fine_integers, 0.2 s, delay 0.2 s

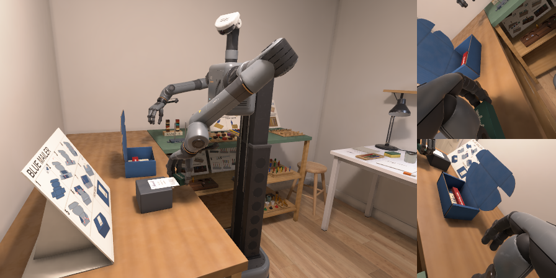R 400 -352 170, 12 12 -98, 69 70 17, 50, tips 17 14 123, 27 80 125, 6 80 124, -13 40 67. L 358 297 68, 9 0 -100, -34 94 -3, 60, tips 16 -4 124, 27 -80 125, 6 -81 124, -15 -73 120. Base. Camera 520 1146 452, -29 -92 -25, -95 29 4
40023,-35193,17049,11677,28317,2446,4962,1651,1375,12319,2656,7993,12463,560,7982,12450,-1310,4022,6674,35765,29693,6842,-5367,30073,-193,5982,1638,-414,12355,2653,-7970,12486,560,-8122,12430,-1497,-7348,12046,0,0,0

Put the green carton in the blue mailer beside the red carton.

39982,-35253,17036,11678,28315,2458,4963,1660,1373,12320,2690,8002,12465,560,7971,12443,-1311,3995,6726,37260,22503,8242,-2676,30386,-396,4511,1863,-2425,12256,2556,-6502,12296,560,-7569,12333,-1514,-7339,12037,2,1,2
